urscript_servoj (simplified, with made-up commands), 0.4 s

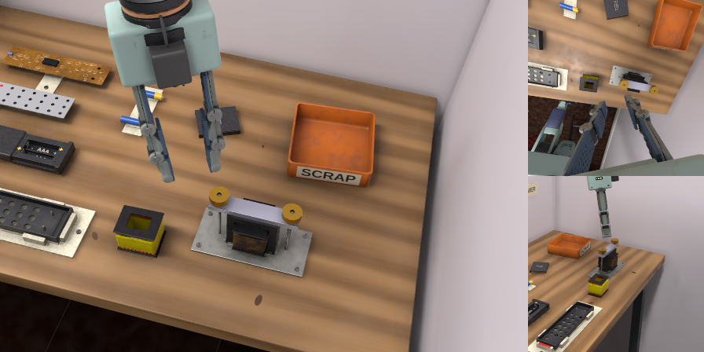R joints -20 23 -28 93 0 70 135, 503 -58 178, -8 -18 -98, 63 -77 8, 40. Torso joints 265. Camera 117 -292 727, 57 21 -79, 41 -91 6
servoj([-0.3498, 0.4040, -0.4818, 1.6190, -0.0008, 1.2246, 2.3551])
rq_move(182)
set_torso([0.265])

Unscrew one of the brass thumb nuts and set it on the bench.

servoj([-0.2663, 0.4706, -0.5679, 1.6171, 0.2479, 1.1445, 2.7382])
